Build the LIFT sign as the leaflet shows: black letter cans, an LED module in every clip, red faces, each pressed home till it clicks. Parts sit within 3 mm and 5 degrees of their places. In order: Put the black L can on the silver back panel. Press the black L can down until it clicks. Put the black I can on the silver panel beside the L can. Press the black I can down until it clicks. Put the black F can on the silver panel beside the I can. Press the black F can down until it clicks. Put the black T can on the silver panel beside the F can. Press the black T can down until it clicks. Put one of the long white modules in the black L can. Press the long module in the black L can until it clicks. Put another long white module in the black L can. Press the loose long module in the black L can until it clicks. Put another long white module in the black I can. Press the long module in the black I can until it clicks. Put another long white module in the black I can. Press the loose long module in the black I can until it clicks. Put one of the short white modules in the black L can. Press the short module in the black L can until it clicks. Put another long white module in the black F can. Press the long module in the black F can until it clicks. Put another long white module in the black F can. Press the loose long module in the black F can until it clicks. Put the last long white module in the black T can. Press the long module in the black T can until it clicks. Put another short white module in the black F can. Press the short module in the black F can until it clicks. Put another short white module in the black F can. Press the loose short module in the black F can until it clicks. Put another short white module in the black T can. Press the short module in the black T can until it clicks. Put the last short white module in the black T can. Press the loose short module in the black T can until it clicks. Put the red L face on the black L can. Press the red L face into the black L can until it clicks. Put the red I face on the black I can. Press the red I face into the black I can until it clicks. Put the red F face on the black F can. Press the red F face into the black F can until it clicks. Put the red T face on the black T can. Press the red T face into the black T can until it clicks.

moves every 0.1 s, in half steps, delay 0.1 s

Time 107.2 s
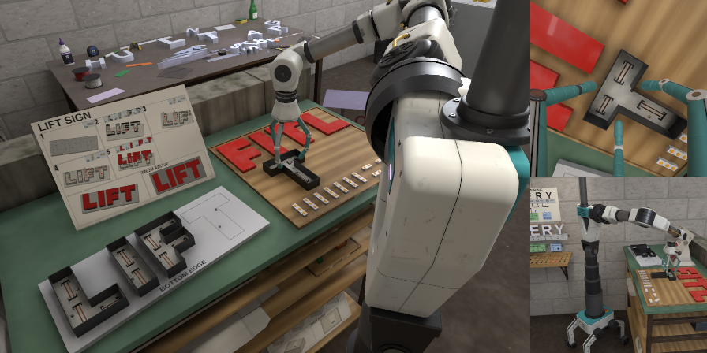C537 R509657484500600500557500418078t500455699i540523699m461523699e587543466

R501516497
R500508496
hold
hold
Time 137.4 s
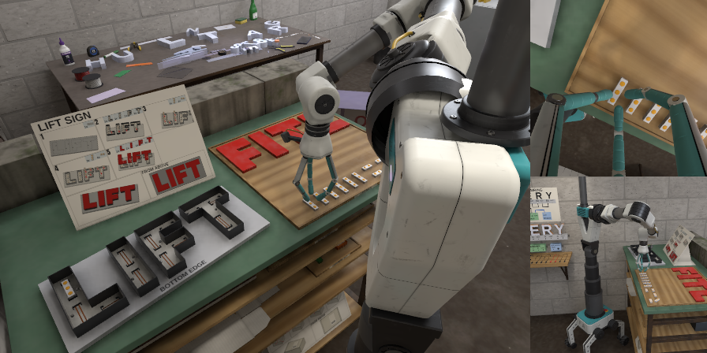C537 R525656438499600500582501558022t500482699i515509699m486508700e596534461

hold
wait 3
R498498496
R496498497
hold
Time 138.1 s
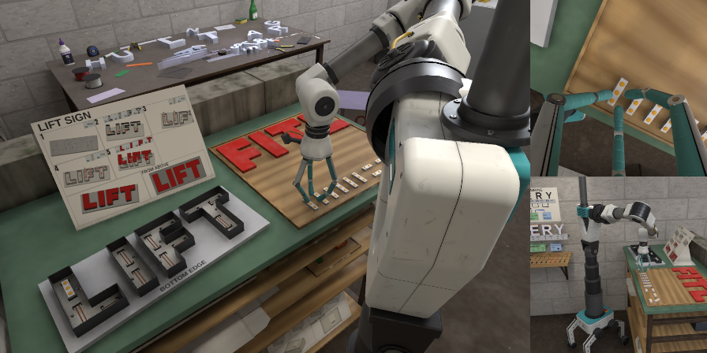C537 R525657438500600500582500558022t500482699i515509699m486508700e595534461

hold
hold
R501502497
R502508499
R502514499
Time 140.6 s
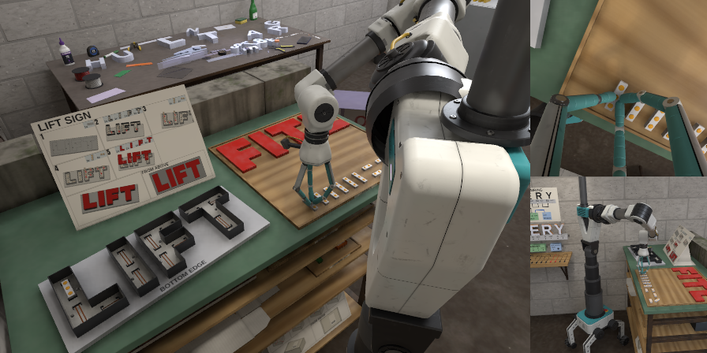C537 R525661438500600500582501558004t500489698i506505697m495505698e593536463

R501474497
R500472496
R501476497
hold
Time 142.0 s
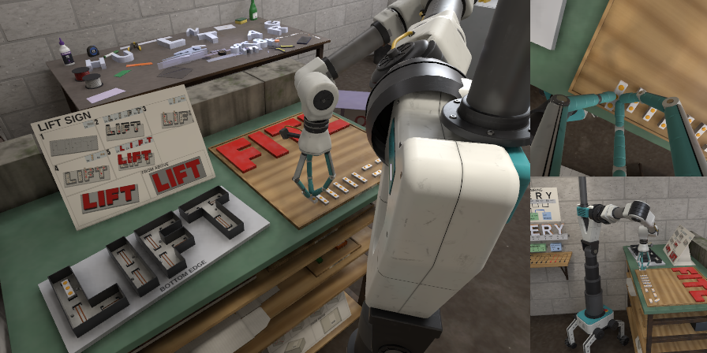C537 R524651437500600500582501558004t500488699i505505697m495505698e596533461

R447474464499498498500
R436482455
R426486449
R415492444502498499500
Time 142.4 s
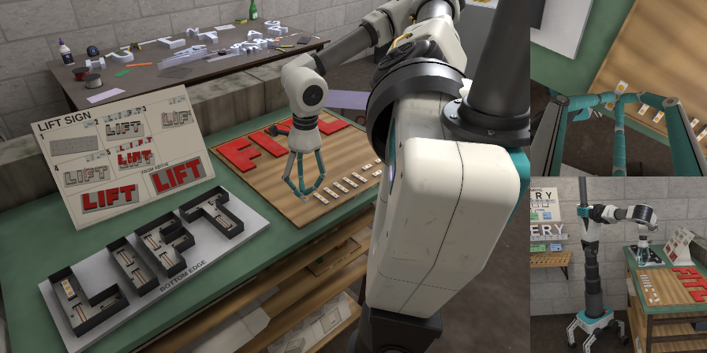C537 R515647431500600499581500558004t500488699i505505697m495505698e586542466

R408496438
R399498434501496502500
R393498430
R391498426e359584507
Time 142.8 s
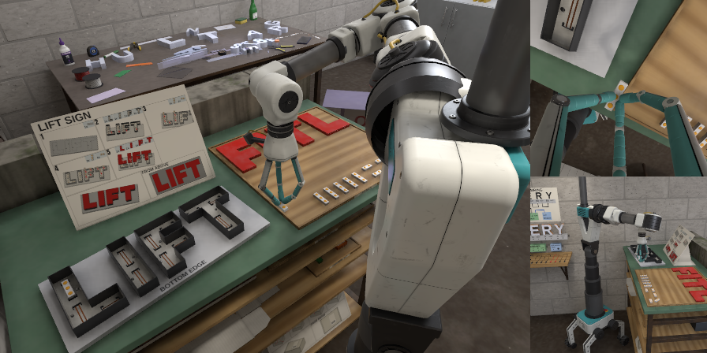C537 R498647421500600500580500560004t500488699i505505697m495505698e565558472

R390498425500498500500e353576496
R390498425502498499500e353566485
R388496425
R390496425501496502500
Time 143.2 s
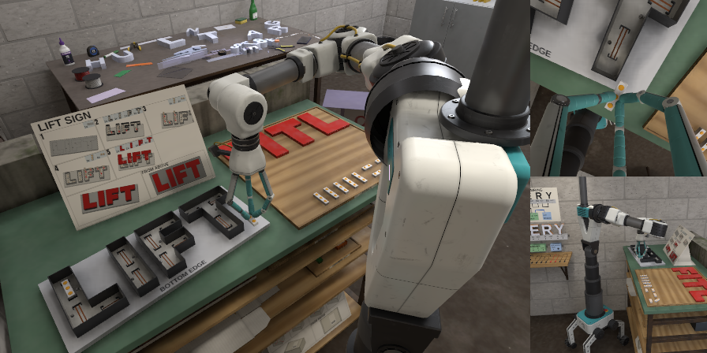C537 R479647409501600500580500560004t500488699i505505697m495505698e538571470

R391498426
R391498426
R391498426501498502500
R391496426
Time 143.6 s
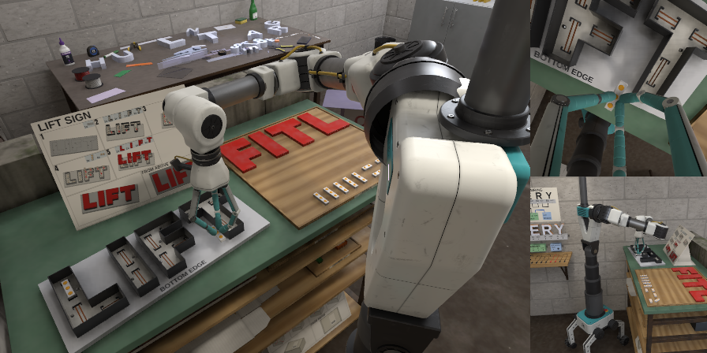C537 R460647396500600500579500562004t500488699i505505697m495505698e515578461

R391496426501496502500
R391498426
R389498427
R391498426501498502500
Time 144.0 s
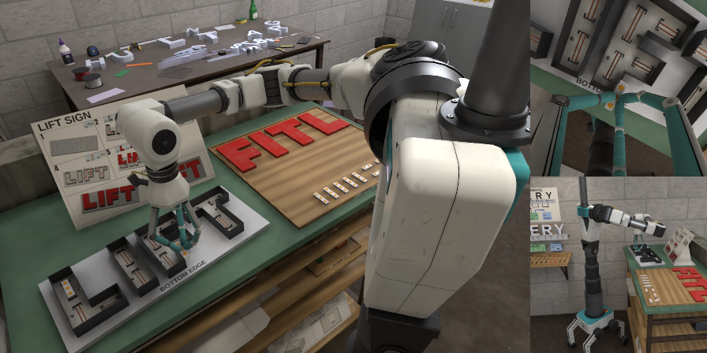C537 R440647384501600500577499563004t500488699i505505697m495505698e496581448

R392496428
R397498430
R401498433499498503500
R408498438
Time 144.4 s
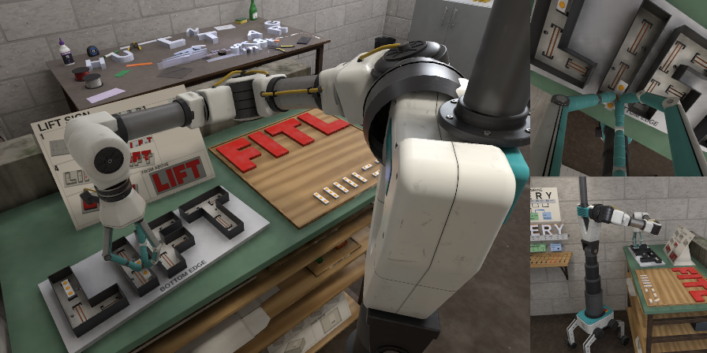C537 R422647372501600500577499564004t500488699i505505697m495505698e480581434

R417496443499498503500
R427496451501498502500
R436498455
R444500463501498502500
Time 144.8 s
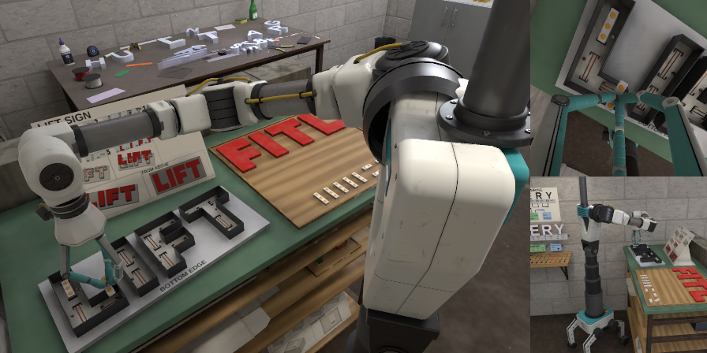C537 R407647362501600500576499565004t500488699i505505697m495505698e471579421

R453500467
R463506474
R474510479
R485512487
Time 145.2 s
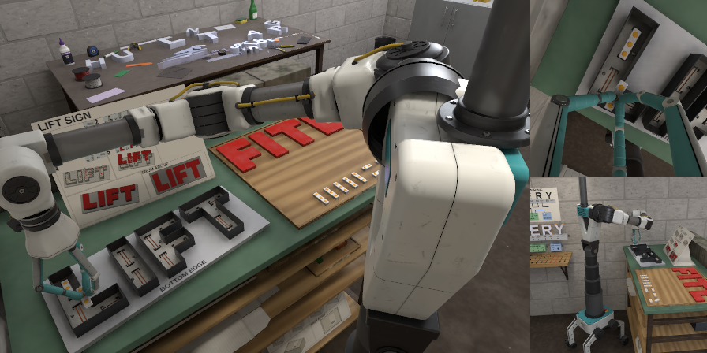C537 R399648357501600500576499565004t500488699i505505697m495505698e467578413

R494510492
hold
hold
hold
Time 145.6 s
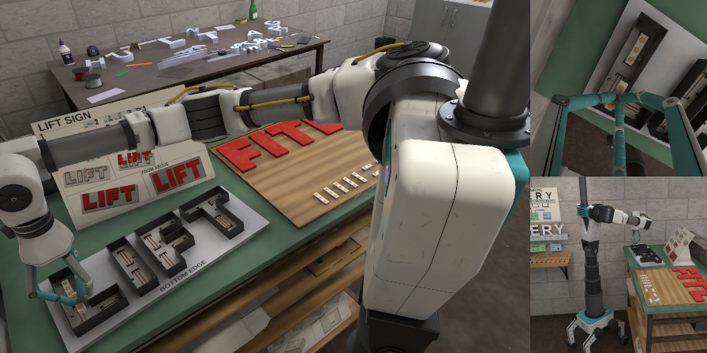C537 R397650356500600500576500565004t500488699i505505697m495505698e467578412

hold
hold
R504498498
hold
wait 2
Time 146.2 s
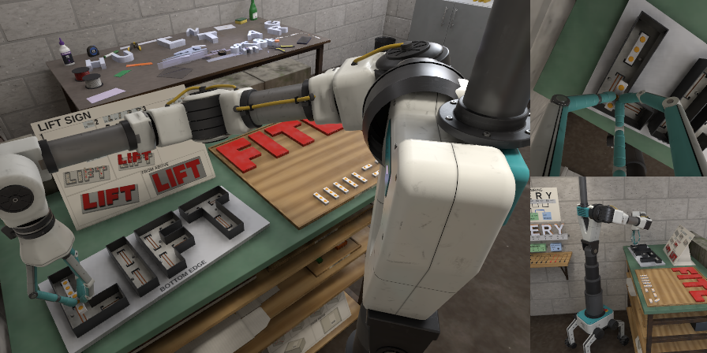C537 R398650356500600500576500565004t500488699i505505697m495505698e467578412

R496508495502500499500
R491516495503500496500
R490526494
R496528495503500496500
R498524496504500498500
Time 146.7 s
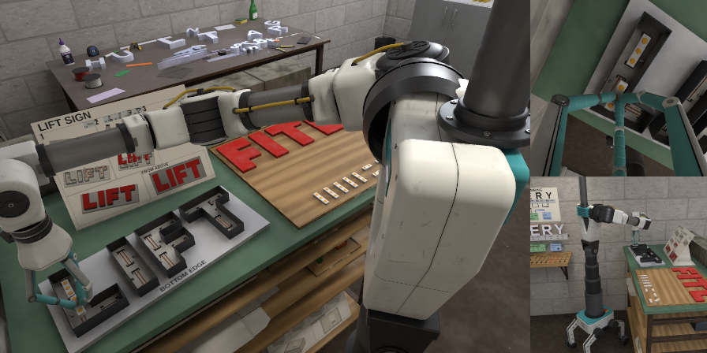C537 R396653356502600501576498565004t500488699i505505697m495505698e466579409

R501516497504500498500
R501510497
R501508497
hold
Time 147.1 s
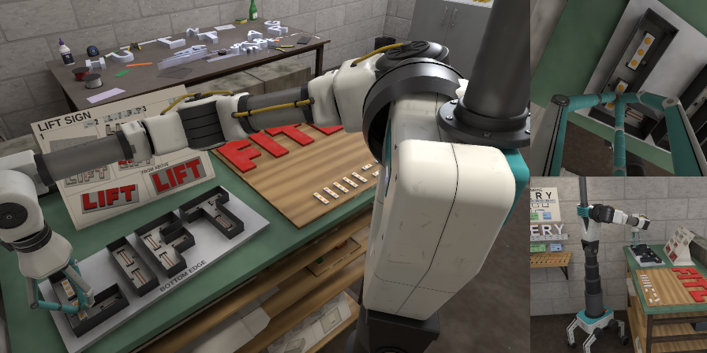C537 R396656356503600503576496565004t500488699i505505697m495505698e465580407

hold
R505500496
R505500493
R505500491
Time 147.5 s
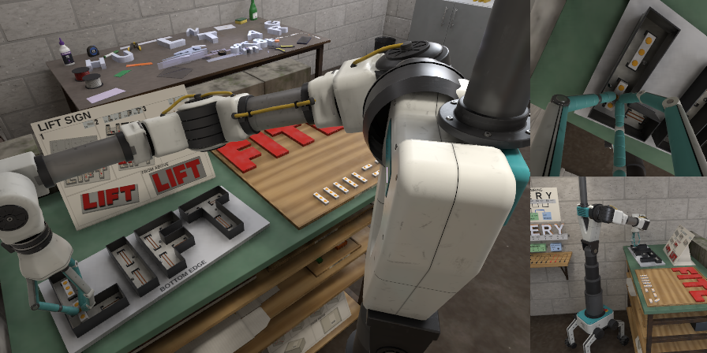C537 R396657355503600503576496565004t500488699i505505697m495505698e465580407

R503500492
R499500494500496500500
R497500495
R498500496498502501500
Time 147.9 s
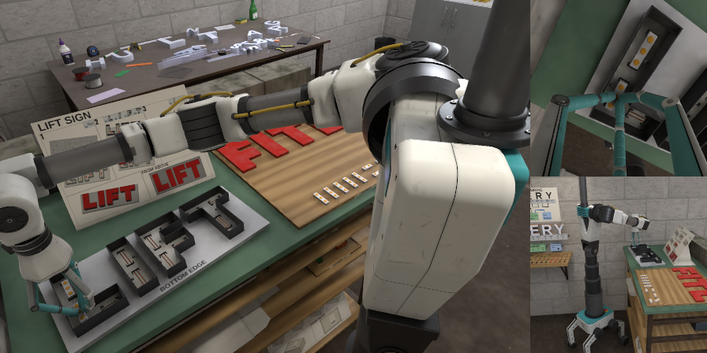C537 R396657355503600503575496566004t500488699i505505697m495505698e465580406

R498500496497508504500
R501500497495504504500
R502500499497496504500
R502500499497496504500
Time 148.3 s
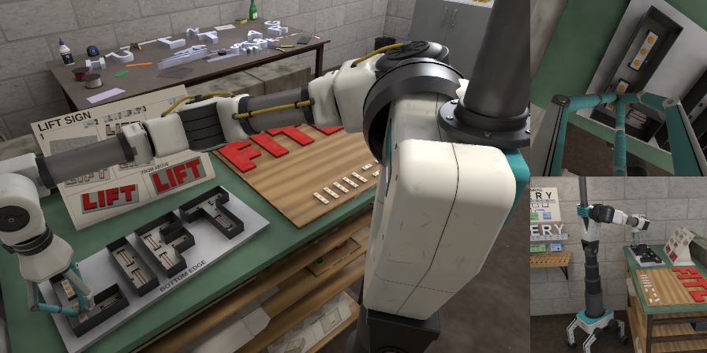C537 R396657355502600501576498565004t500489699i505506698m496506698e466581408

R502500499499502503500
R502502499
R502502499500502500500
hold
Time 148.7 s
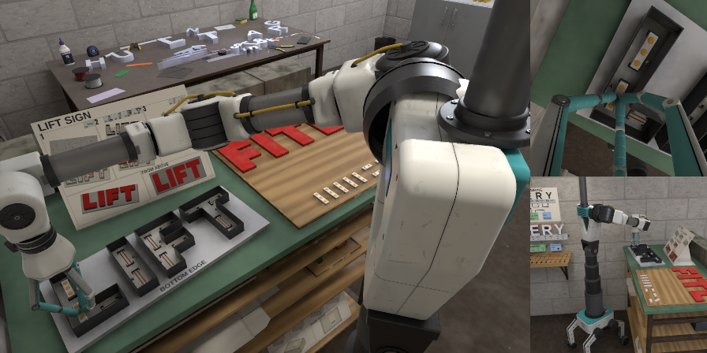C537 R396657355500600500576499565004t500489699i505506698m495506698e467581409

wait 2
R502500499t500505498i496495498
R502496499t500502499i501498499m499497499
Rt500498500i505501501m494500501
R501494497t500497501i507502502m492502502
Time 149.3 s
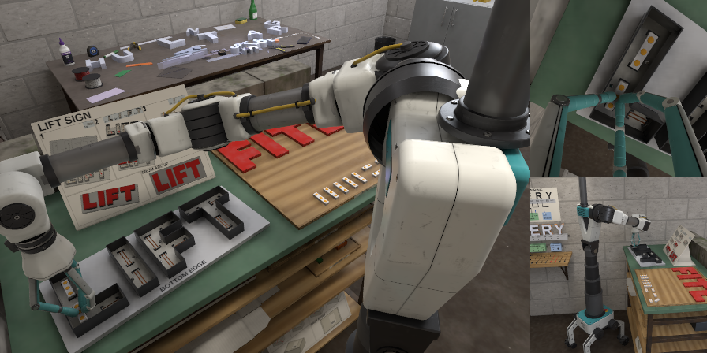C537 R396657355501600500576499565005t500488698i506505697m494505698e467581409

R501490497t500497501i508502503m492502502
R501488497498498501500t500500501i505502502m500499501
R501488497t500504501i501501501m504498500
R500492496i499500500
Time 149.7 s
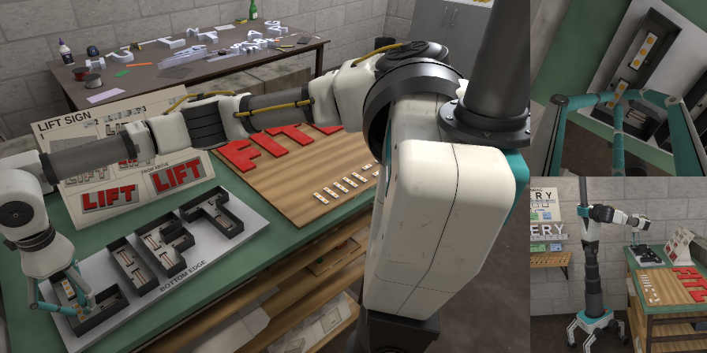C537 R396656355500600500576500565013t500488700i513507700m490505700e467581409

Rt500506500m505498500
R500498496t500506500m504497500
R500500496t500506500m504497500
R501502497t500502499i497499499m502499499
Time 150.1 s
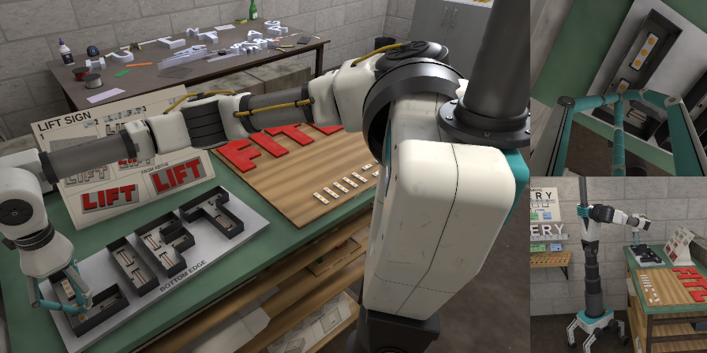C537 R396656354500600499576500565004t500495700i512507700m494504700e466580409

R501506497t500506497i491495497m508495497
R501510497t500505498i492496498m507495497
R501514497i495497499
R501516497
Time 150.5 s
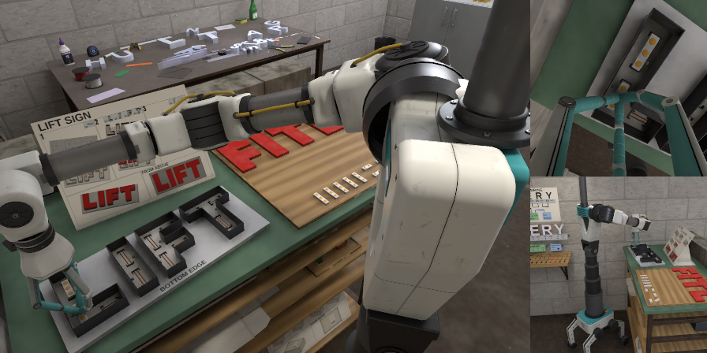C537 R395657354500600499576500565000t500496699i507504699m496504699e466581409

R502522499t500508497i493495497m510493496
R502526499t500509497i491494496m511491495
hold
R502524499
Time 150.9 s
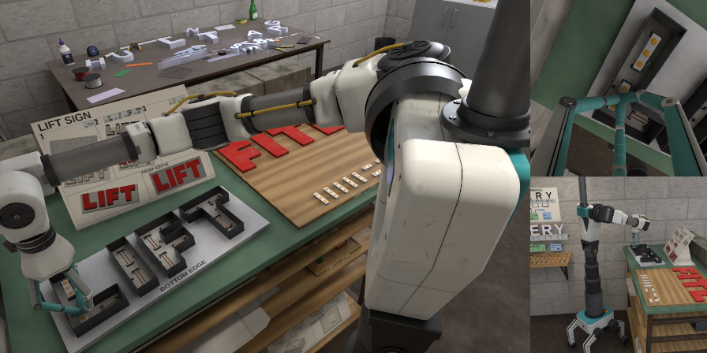C537 R395657354500600499576501566000t500497699i506504698m496505698e466581408

hold
hold
R503514501
R503502501m511491496
R503480501t500502499i496497498m506494498
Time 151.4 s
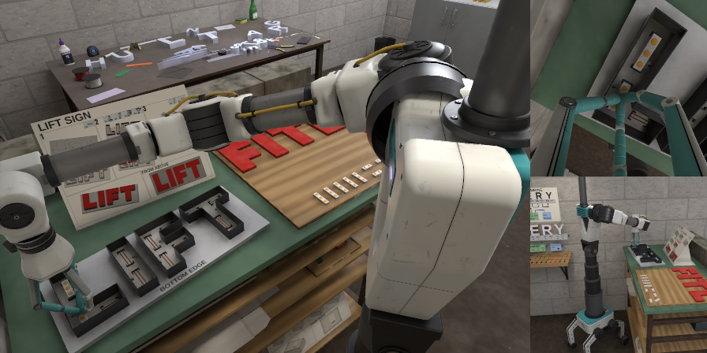C537 R395657354500600499576501566000t500497699i506504698m496505698e466581408

R505458502t500493500i503501500m496499500
R520444508t500487500i508504501m490504500
R537448517t500488501i508505502m489505501
R565470537502502499500i506504501m492504501
